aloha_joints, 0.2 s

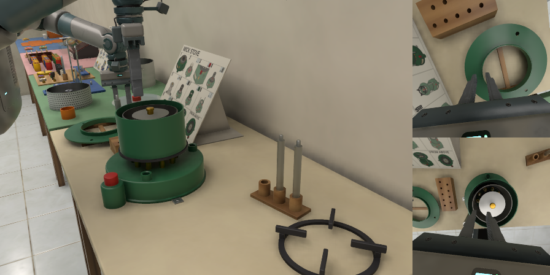R joints 113 4 -99 116 -72 73 -72, 401 84 1040, -1 0 -100, -1 -100 0, 30. L joints 102 87 -122 130 77 -74 -46, 378 468 858, 0 0 -100, -100 0 0, 26. Torso joints 708. Base. Camera 321 -879 1274, 24 90 -37, 96 -28 -5
[1.783, 1.523, -2.132, 2.262, 1.347, -1.298, -0.806, 0.21, 1.969, 0.076, -1.735, 2.030, -1.255, 1.281, -1.259, 0.23, 0.708, 0.000, 0.000, 0.000]

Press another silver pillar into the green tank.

[1.783, 1.525, -2.132, 2.262, 1.347, -1.298, -0.808, 0.21, 1.942, 0.216, -1.778, 2.008, -1.280, 1.313, -1.413, 0.23, 0.708, 0.000, 0.000, 0.000]
